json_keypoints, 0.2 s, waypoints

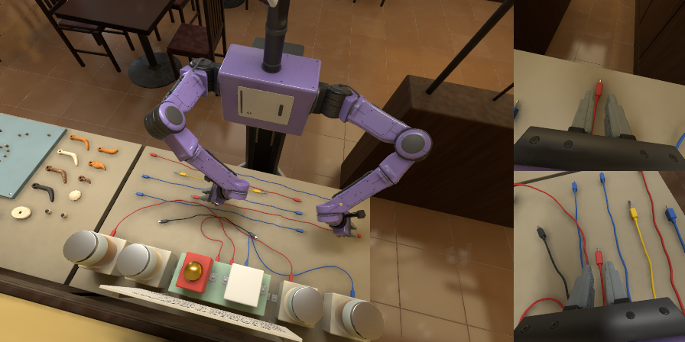R 407 -178 52, 0 -71 -71, -100 0 0, 21. L 418 450 51, -1 71 -71, 100 2 0, 21. Base. Camera 745 72 993, -47 -6 -88, -21 98 5
{"right": {"points": [406.7, -93.5, 137.3, 427.4, -178.4, 52.5, 386.5, -178.4, 52.4]}, "left": {"points": [419.5, 364.6, 135.7, 438.1, 450.1, 51.1, 397.3, 449.3, 51.1]}, "base": [0.0, 0.0, 0.000]}

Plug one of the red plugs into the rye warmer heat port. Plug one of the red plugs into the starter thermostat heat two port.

{"right": {"points": [408.5, -130.0, 105.5, 428.3, -215.1, 20.8, 387.4, -214.7, 20.7]}, "left": {"points": [414.3, 395.1, 105.6, 436.0, 479.5, 20.7, 395.8, 480.2, 20.6]}}
